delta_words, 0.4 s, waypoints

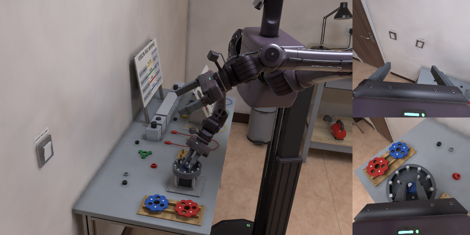R 80 958 1352, -50 78 -37, -60 0 80, 24. L 29 466 979, -87 50 -3, -6 -5 100, 110. Base. Camera 1069, 1 47 88, 100 -3 0

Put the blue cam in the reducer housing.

R right 1 down 4 tipaway 0 open 15 L right 0 tipaway 0 B500500500
